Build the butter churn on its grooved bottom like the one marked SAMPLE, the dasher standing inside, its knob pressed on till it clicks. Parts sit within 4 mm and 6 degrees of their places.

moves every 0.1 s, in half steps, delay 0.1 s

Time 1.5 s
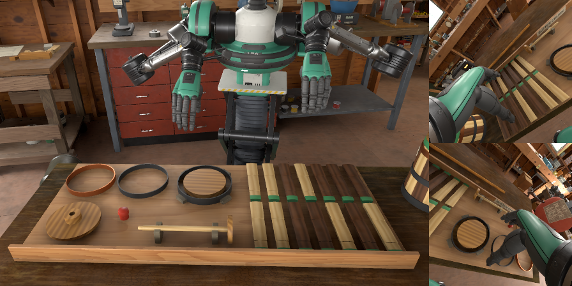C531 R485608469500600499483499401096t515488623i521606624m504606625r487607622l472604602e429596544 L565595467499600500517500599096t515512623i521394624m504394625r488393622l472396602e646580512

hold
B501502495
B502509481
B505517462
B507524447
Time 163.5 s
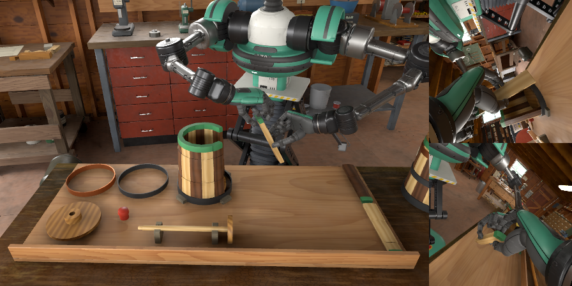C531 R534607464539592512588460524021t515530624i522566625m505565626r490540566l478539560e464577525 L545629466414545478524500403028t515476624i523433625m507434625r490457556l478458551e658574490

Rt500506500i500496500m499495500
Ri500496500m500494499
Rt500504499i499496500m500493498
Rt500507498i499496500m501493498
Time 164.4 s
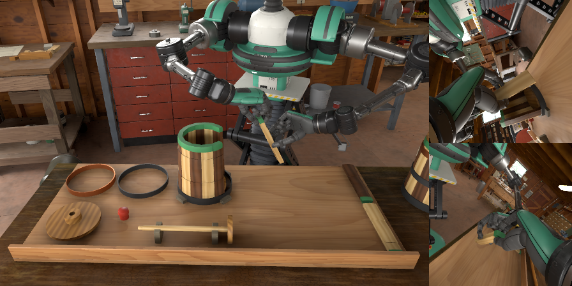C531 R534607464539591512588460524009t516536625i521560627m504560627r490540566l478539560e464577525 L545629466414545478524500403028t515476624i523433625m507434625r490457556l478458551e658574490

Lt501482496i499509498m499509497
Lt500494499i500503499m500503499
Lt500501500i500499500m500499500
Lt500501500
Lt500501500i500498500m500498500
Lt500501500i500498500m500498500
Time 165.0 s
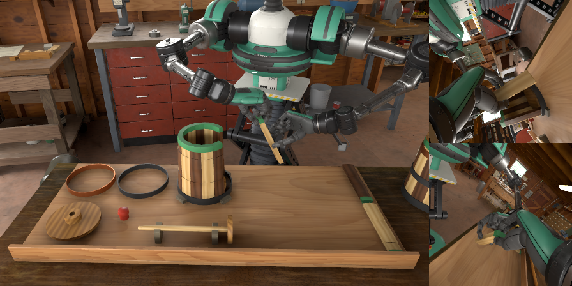C531 R534607464539591512588460524009t515536625i521560627m504560627r490540566l478539560e464577525 L545629466414545478524500403032t515479625i523432625m507432626r490457556l478458551e658574490

Lt500504500i500495500m500494500r500501502l500501501
L500500500r500503503l501503503
Lt500502500i500497500r500502506l500501504
Lt500499500r500501504l501501503
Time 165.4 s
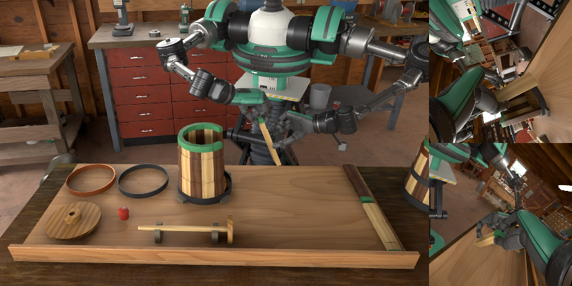C531 R534607464539592512588460524009t515536625i521560627m504560627r490540566l478539560e464577525 L545629466414545478524500403040t515482625i524427625m507427626r490459557l478460552e658574490

Li500499500l501500505
Lr500499504
Ll500500504e503512507
Ll500500502
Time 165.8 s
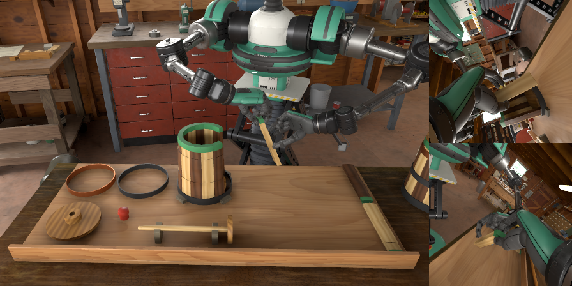C531 R534607464538592512588460524009t515536625i521560627m504560627r490540566l478539560e464577525 L545629466414545478524500403041t515481625i524426625m507426626r490460563l479461558e658575491

Lr500500502e504520509
Le504522509
Le504522509
Le502520508
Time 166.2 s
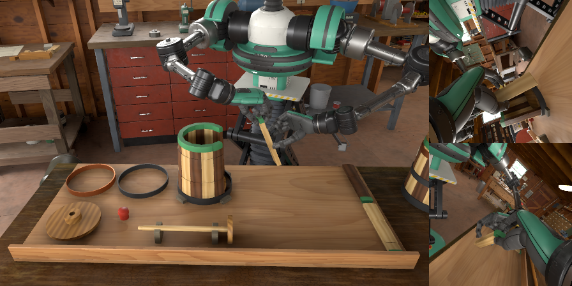C531 R534607464538592512588460524009t515536625i521560627m504560627r490540566l478539560e464577525 L545629466414545478525500403041t515481625i524426625m507426626r490459566l479461559e659579492

Le501522510
L499500502e500526512
Le502528513
L499500502e501534514
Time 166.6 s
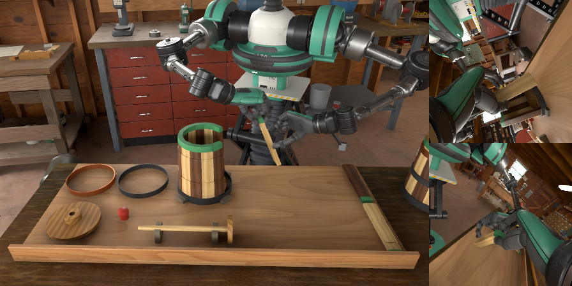C531 R534607464539592512588460524009t515536625i521560627m504560627r490540566l478539560e464577525 L545629466414545478524500403041t515481625i524426625m507426626r490459566l479461559e659584495

Le498536515
Le496542519
Le493550524
Le489556526
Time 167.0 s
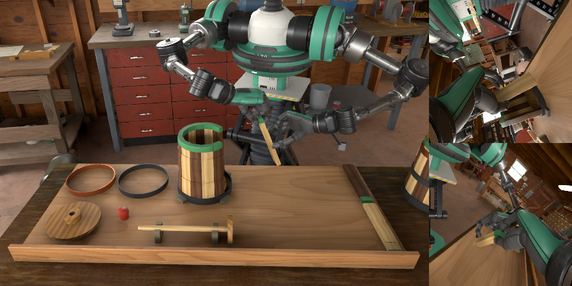C531 R534607463538592512588460524009t515536625i521560627m504560627r490540566l478539560e464577525 L545629466414545478525500403041t515481625i524426625m507426626r490459566l479461559e659590497

Le485560528
Le480566530
Le472568532
Le465570535
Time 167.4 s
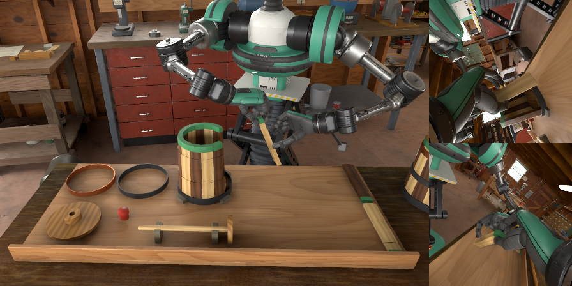C531 R534607464538592512588460524009t515536625i521560627m504560627r490540566l478539560e464577525 L545629466414545478525501403041t515481625i524426625m507426626r490459566l479461559e656602503

Le458570535
L499500502498500499500e451568536
L500498500e446564535
R489500496498504508500 L512496503504494500500e469542540
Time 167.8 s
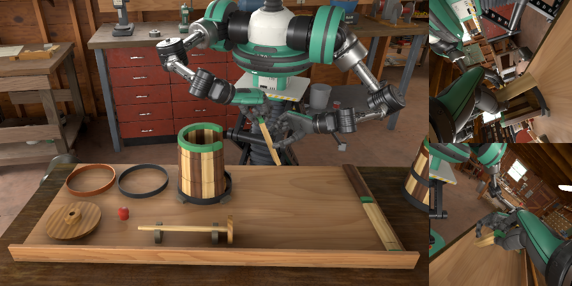C531 R534607464538592512588460524009t515536625i521560627m504560627r490540566l478539560e464577525 L545629466414545478525500403041t515481625i524426625m507426626r490459566l479461559e647617510

R477502491496510519500 L530494504511484502500
R465500488492526533500 L557488506519468504500
R458504489492540544500e453446528 L578484510527456505500
R450508486490550548500 L583490510532448505500
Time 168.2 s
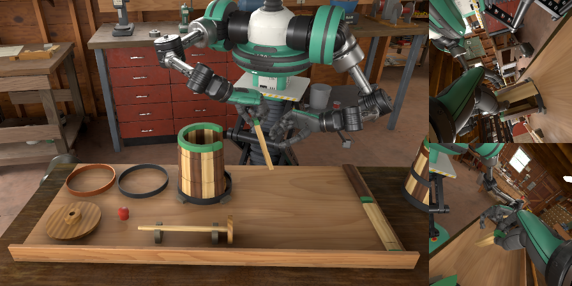C531 R529608461528596506594472517009t515536625i521560627m504560627r490540566l478539560e461573527 L551628466416546471536507407041t515481625i524426625m507426626r490459566l479461559e646622521

R446512484488554544500 L573500506534446506500
R456514483485550533500 L561510499534444506500
R475516487484542523500 L553516497534444506500
R493512491486530515500 L550518495534444506500
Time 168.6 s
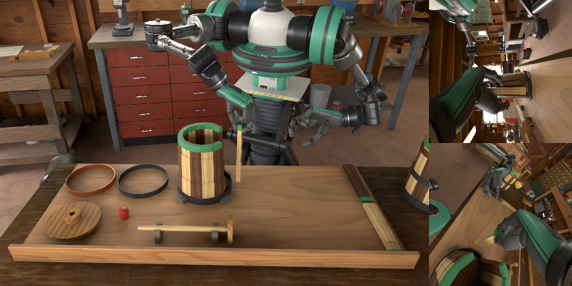C531 R517611457496600492598503479009t515536625i521560627m504560627r490540566l478539560e451561535 L569628467431553451570531435041t515481625i524426625m507426626r490459566l479461559e649620549

R503508495492518509500 L548518494534444506500
R505504499497510505500 L548520494534444506500
L548520494534444506500
R500500500499502502500 L550522490534446506500
